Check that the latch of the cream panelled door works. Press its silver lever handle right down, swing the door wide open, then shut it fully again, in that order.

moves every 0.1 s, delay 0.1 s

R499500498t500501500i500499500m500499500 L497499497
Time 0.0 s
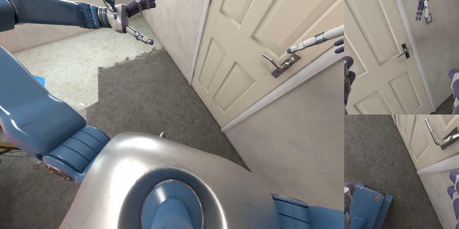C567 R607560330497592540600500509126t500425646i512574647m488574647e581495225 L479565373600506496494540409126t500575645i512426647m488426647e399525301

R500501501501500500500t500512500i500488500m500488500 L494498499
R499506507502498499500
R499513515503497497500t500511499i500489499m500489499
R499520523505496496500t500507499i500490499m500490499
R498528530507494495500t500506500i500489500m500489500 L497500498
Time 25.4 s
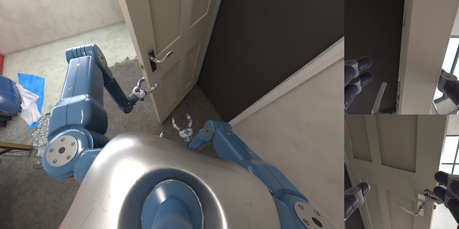C567 R514697328471493595404502471090t500446646i512553647m488553647e545622278 L468654374563498578422504563083t500551645i512451646m488452647e429574331

L548499477499505498500t500498500
L547499479499505498500t500498500
L545499481499505499500
L542499483499505499500t500498500
L539499485499504499500
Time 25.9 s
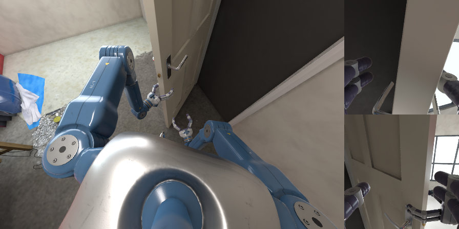C567 R514697328471493595404502471090t500446646i512553647m488553647e545622278 L491654364569497573428508569082t500550645i512451646m488452647e450576332

L536499488499504499500
L533499489499504500500t500500501
L530499491499503500500t500501500
L527499492500502500500
L524499493500502500500
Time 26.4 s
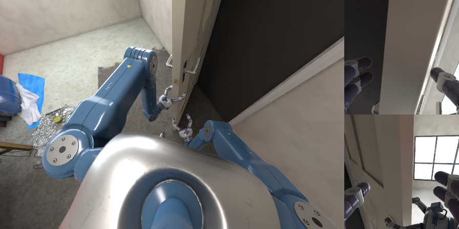C567 R514697328471493595404502471090t500446646i512553647m488553647e545622278 L512654358574498568433510573081t500550646i512451646m488452647e474575327

L521499494500502500500
L518499495499502500500
L514499495
L510499496500501500500
L508500496
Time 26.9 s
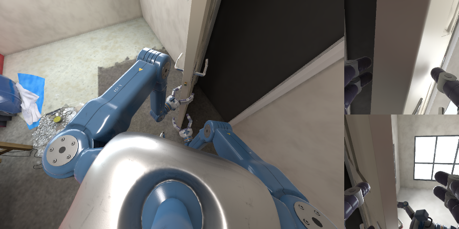C567 R514697328471493595404502471090t500446646i512553647m488553647e545622278 L521654356575499566435511575082t500550645i512451646m488452647e482574324

L504500497
L501499498
hold
hold
R503499506i500499500
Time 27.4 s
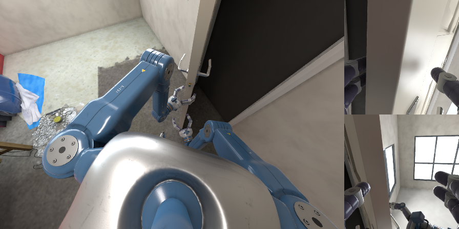C567 R514697328471493595404502471090t500446646i512553647m488553647e545622278 L523654355576498565435511575082t500550645i512451646m488452647e484574322

R507499514499502500500t500504500i500496500m500497500
R512499526498503500500t500501500i500499500m500501500 L499499494498500500500
R515498534498504500500t500505500i500496500m500496500 L498499489496500501500
R516497538497504500500t500499500i500501500m500499500 L496499480495501502500
R514497537496504500500m500499500 L493499472495501502500
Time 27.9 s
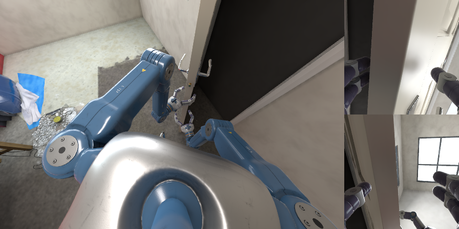C567 R520697341476495597403501476084t500449646i512550646m488551647e547619280 L523654352576502565435513575082t500550645i512451646m488452647e486572322

R512497533497503500500m500501500 L490498464493502502500
R509497523497502500500 L488499461492502503500
R511497511498500500500 L489499463493502503500
R514498501 L491499468494502503500
R516499496499499500500 L493499475495502503500
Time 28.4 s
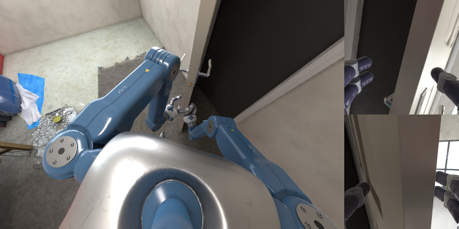C567 R527697354479499598402500479087t500447646i512551647m488551647e550617282 L517654334577515562436519575082t500550645i512451646m488452647e490571319

R516498494t500501500 L495499482496502502500
R520498493500499500500i500499500m500499500 L498499490
R526498492t500502500i500498500m500499500
R532498491500498499500t500505500i500496500m500497500
R537498490t500509500i500493501m500493501
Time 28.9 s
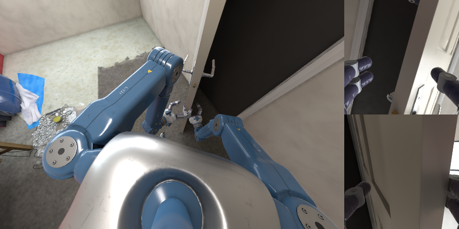C567 R536697352477500597403500477088t500448646i512553646m488553647e556616282 L516654329578520560437521575082t500550645i512451646m488452647e491570318

R543499490500499499500t500516500i500487501m500488501
R548498489500499499500t500515499i500486500m500487500
R552498490499499498500t500518497i500483499m500483499
R555498491498499498500t500510498i500489499m500490499
R557498492497500498500t500486501i500505500m500505500
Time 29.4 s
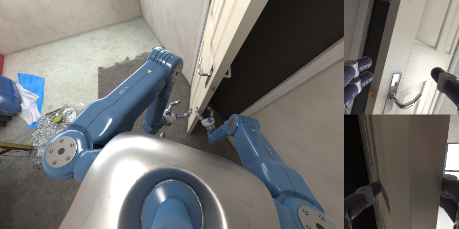C567 R559697347475501597403502475057t500467645i512541647m488541647e571615281 L516654329578519560437521575082t500550645i512451646m488452647e491570318

R557498494497501497500t500486502i500504500m500505500
R553497496496501497500t500486501i500507500m500507500
R551497497496501497500t500497500i500501500m500501500
R548497498496502497500t500499500
R543498499496502497500t500501500
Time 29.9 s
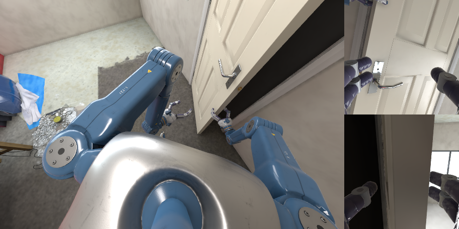C567 R588697345476509597403505476070t500456646i512543646m488543647e588612275 L516654329578519560437521575082t500550645i512451646m488452647e491570318

R539497501495502497500t500505500i500496500m500497500
R536497502495503497500t500501500i500499500m500499500
R533497502496503497500t500504500i500496500m500496500
R529497502496503497500t500499500i500500501m500499500
R524496502496503497500i500501500
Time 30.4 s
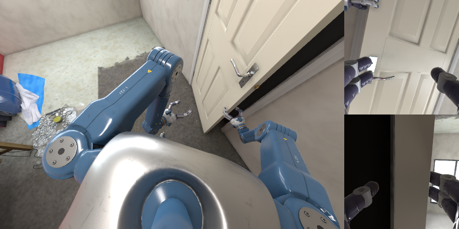C567 R610697347481517597402508479065t500459646i512541646m488541647e596610270 L516654329578519560437521575082t500550645i512451646m488452647e491570318

R521496502497503497500t500498500i500501500m500501500
R517496501498502497500
R513496500498502498500
R509496499498501499500
R506496499498501499500
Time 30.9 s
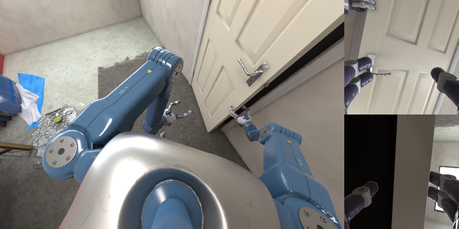C567 R622696349486523596402511483066t500458646i512542647m488541647e599610268 L516654329578519560437521575082t500550645i512451646m488452647e491570318

R502496497
hold
R498497497
hold
hold
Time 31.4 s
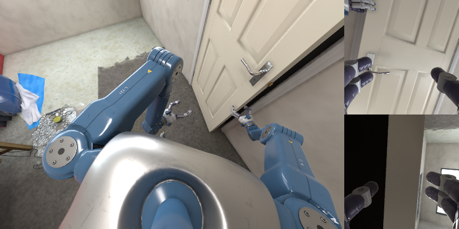C567 R624696349487524596402512484066t500458646i512542647m488541647e599610268 L516654329578519560437521575082t500550645i512451646m488452647e491570318

hold
hold
hold
R497496497 L500500497
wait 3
R500497489499500504500
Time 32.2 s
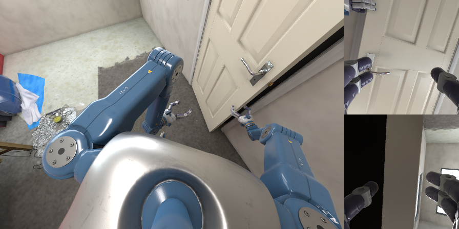C567 R624696349487524596402512484066t500458646i512542647m488541647e599610268 L516654328578519560437521575082t500550645i512451646m488452647e491570318

R502497481497500507500
R505497473497501508500 L500500498
R507497467498501509500
R507495459497503513500
R504491458497506517500
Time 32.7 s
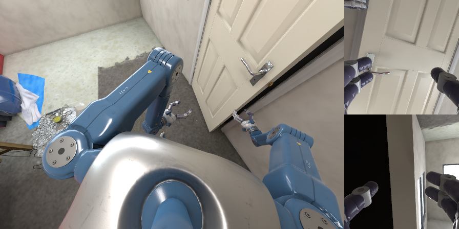C567 R626697338486526595401497486066t500458646i512542647m488541647e603607266 L516654328578519560437521575082t500550645i512451646m488452647e491571318

R495482472497510521500
R485473488497512525500
R475465503497514527500
R471462512497514526500
R468457518497514526500
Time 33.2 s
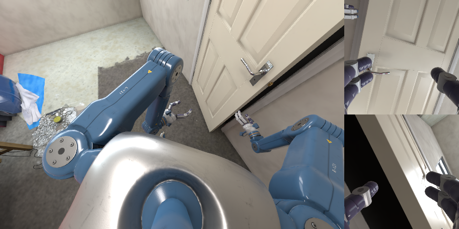C567 R620684330495527596411456508066t500458646i512542647m488541647e611590267 L516654328578519560437521575082t500550645i512451646m488452647e491571318

R467452521497514526500t500506500i500494500m500494500
R468450522498513524500t500512500i500488500m500488500
R469449523498513523500t500512500i500488500m500488500
R472450524498512521500t500501500i500499500m500499500
R474449524499512520500t500508498i500494499m500493499
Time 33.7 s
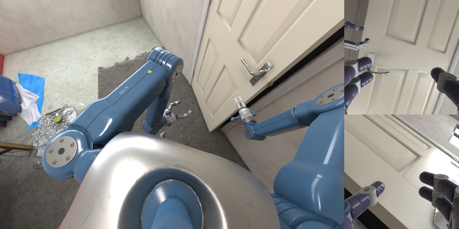C567 R604659342507533594444423531045t500469646i512531647m488531647e605562277 L516654328578519560437521575082t500550645i512451646m488452647e491571318

R474447523500512519500t500504500i500495500m500496500
R475447521501512518500t500510498i500492499m500492499
R477445522502514517500t500501500i500497500m500498500
R480447522503516517500t500507499i500494499m500494499
R486450522504519517500t500497501i500501500m500501500
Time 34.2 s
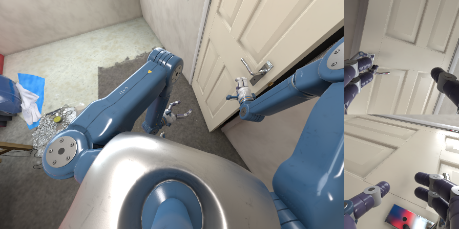C567 R591629356520536591485409539033t500475644i512525646m488525646e572528282 L516654328578519560437521575082t500550645i512451646m488452647e491571318

R493454523505521518500
R501468521505521516500
R508480518504519514500i500501501
R508490513503514511500
R506495507502509508500
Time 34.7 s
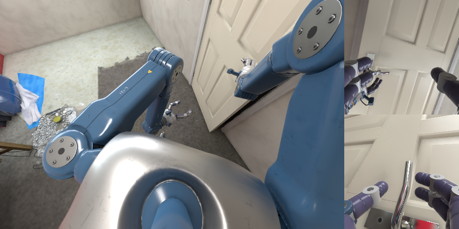C567 R593614367540538584523408531037t500472645i512527647m488526646e550520280 L516654328578519560437521575082t500550645i512451646m488452647e491571318

R502498502501505504500
hold
R499499498
hold
R500499499
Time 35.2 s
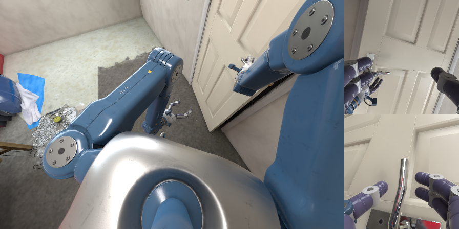C567 R594614368542539582528408529037t500472645i512526647m488526646e549520280 L516654328578519560437521575082t500550645i512451646m488452647e491571318

R502501504501501499500
R504504509501503497500
R507508515501505496500
R510509521502506496500
R511509521502505497500
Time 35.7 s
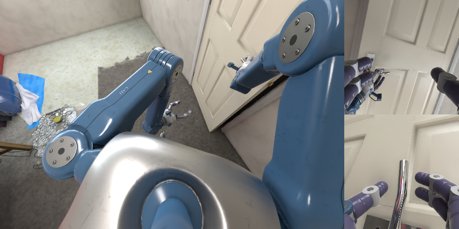C567 R597616373548536580525407526037t500472645i512526647m488526646e550524283 L516654328578519560437521575082t500550645i512451646m488452647e491571318

R511508519501504497500t500505500i500494499m500496500
R511506515501504497500
R510504512501504498500i500495500
R509503509501503498500t500504500i500496500m500496500
R508502506500502498500t500504500i500496500m500496500
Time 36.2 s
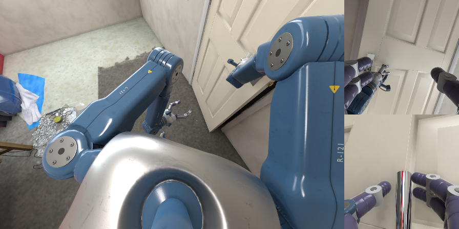C567 R603620383556531577523405522027t500477645i512521646m488522646e555534289 L516654328578519560437521575082t500550645i512451646m488452647e491571318

R509502503500503497500t500504500i500495500m500497501
R511501501499504497500t500504500i500496500m500497501
R512499498498505496500t500504500i500496500m500497501
R513496496497506495500t500504500i500495500m500496500
R515497495496506494500t500504500m500495500
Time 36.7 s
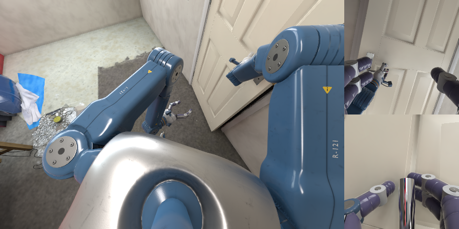C567 R609621385563529572518404523016t500483645i512515646m488517647e558538290 L516654328578520560437521575082t500550645i512451646m488452647e491571318

R518499497495506493500t500504500i500495500m500495500
R519504498494506493500t500504500i500495500m500496500
R520510497494506493500t500504500i500495500m500497501
R519516496493505493500t500504500i500495500m500496500
R518520495493504493500t500504500i500495500m500496500
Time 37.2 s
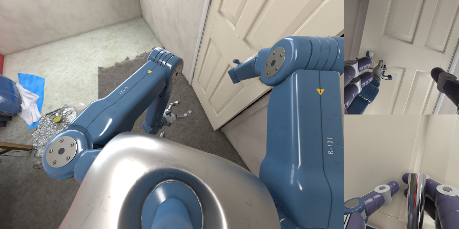C567 R619624384574528562509405531003t500489645i512508647m488510646e561543292 L516654328578519560437521575082t500550645i512451646m488452647e491571318

R517520493493504494500t500504500i500499500m500495500
R517518492493504494500t500500499i500498499m500501500
R517514493494504495500t500505497i500494497m500497498
R518512493495504496500t500513493i500487494m500490495
R519509494496503496500t500521487i500482490m500482491
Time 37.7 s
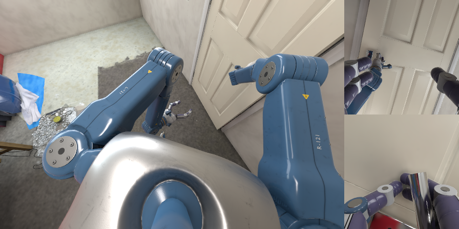C567 R630633383581527551502410544000t500496643i512504645m488506645e568557294 L516654328578519560437521575082t500550645i512451646m488452647e491571318

R520507494497502497500t500518490i500485492
R518505495498502498500t500510494i500490495m500490496
R516503496499501498500t500503499i500496499m500496499
R513501496t500497502i500501501m500501501
R510500496500501499500t500494502i500502501m500502501
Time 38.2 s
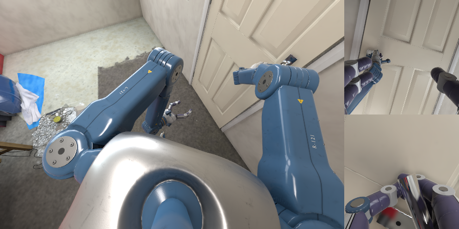C567 R639635383584526547500413548000t500498642i512503645m488504645e572563294 L516654328578519560437521575082t500550645i512451646m488452647e491571318

R507501495
R506501495
R505501495500500499500t500503499i500498499m500496499
R505501494t500514493i500490495m500488495
R504501494t500522487i500483491m500481491
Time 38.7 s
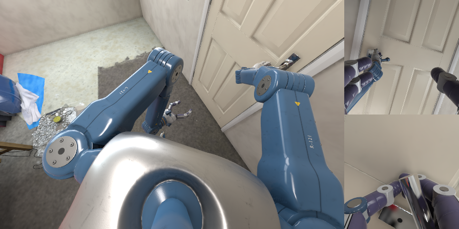C567 R643636384586525545499413550000t500494643i512504646m488507645e574567294 L516654328578519560437521575082t500550645i512451646m488452647e491571318

R503501493t500518489i500485492m500484492
Rt500509494i500491495m500490496
R500501492t500502499i500496498m500496499
Rt500496502i500501501m500501501
Rt500494502i500503501m500503501
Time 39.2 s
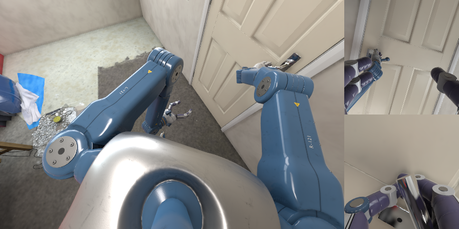C567 R644636385586525545499413550000t500497642i512503645m488504645e575569294 L516654328578519560437521575082t500550645i512451646m488452647e491571318

Ri500503501
R501502493m500502501
R502502493t500503499i500498499m500498500
R502503492t500514493i500489495m500491497
Rt500522487i500482490m500486493
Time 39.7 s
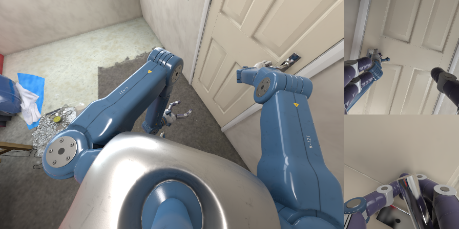C567 R644635385586524545499413549000t500493643i512504645m488503643e575569294 L516654328578519560437521575082t500550645i512451646m488452647e492571318

Rt500518489i500485492m500488494
Rt500510494i500492496m500493497
R501505490t500503498i500497499m500498500
R500504491500500502500t500497501i500502501m500503502
R500502493502501503500t500495502i500504502m500505503
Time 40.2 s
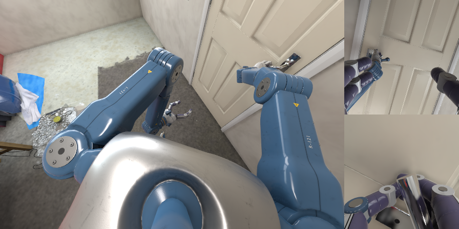C567 R645635385586524545499413549000t500495642i512502645m488502643e575569294 L516654328578519560437521575082t500550645i512451646m488452647e492571318

R499499495504501503500
R497496496506501504500m500506503
R497494496507502506500t500503499i500501500m500503502
R497493496508503507500t500513494i500493497m500496499
R497491495508504506500t500522487i500486492m500489494
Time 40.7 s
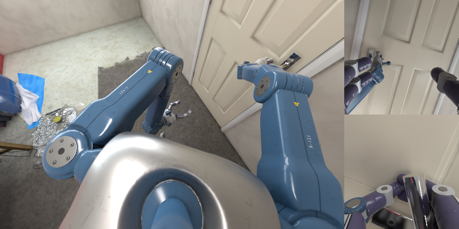C567 R643629389586525545508407536000t500494643i512501644m488500642e574567294 L516654329578519560437521575082t500550645i512451646m488452647e491571318

R498491493507503505500m500489495
R497493491505503504500
R497495490503503503500t500519489i500487493
R495499487501503503500
R491498486502503503500m500488494
